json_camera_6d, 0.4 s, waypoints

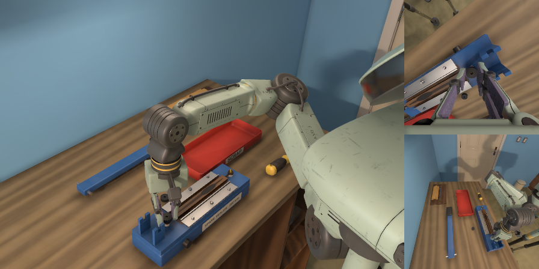R -82 183 950, -4 82 58, -95 14 -26, 23. Base. Camera 793, 4 -82 -57
{"arm": {"position": [-0.082, 0.183, 0.950], "rotation": [0.296, 0.561, -0.773, -0.954, 0.139, -0.265], "gripper": 0.023}, "base": [0.000, 0.000, 0.000]}

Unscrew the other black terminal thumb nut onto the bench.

{"arm": {"position": [-0.082, 0.183, 0.949], "rotation": [0.946, 0.215, -0.242, -0.322, 0.535, -0.781], "gripper": 0.020}, "base": [0.000, 0.000, 0.000]}
